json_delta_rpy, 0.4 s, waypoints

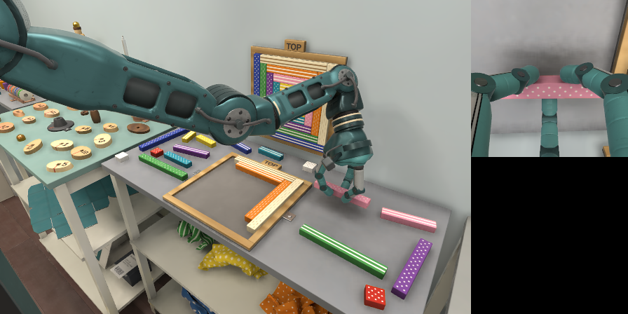R 631 -8 46, 0 0 -100, 8 100 0, 28, tips 0 -22 152, 19 11 152, -20 12 153. Base. Camera 216 -421 472, 31 80 -52, 93 -38 -3

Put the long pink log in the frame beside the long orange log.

{"arm": {"position": {"x": -37.9, "y": 25.4, "z": 9.1}, "rotation": {"roll": 0.0, "pitch": 0.0, "yaw": 22.0}, "grip": 0.07, "thumb": {"thumb_x": 0.0, "thumb_y": 8.0, "thumb_z": -3.0}, "index": {"index_x": -11.2, "index_y": -5.1, "index_z": -4.2}, "middle": {"middle_x": 14.1, "middle_y": -7.0, "middle_z": -6.0}}, "base": {"forward": 0.1, "left": 0.0, "turn_left": 0.0}}
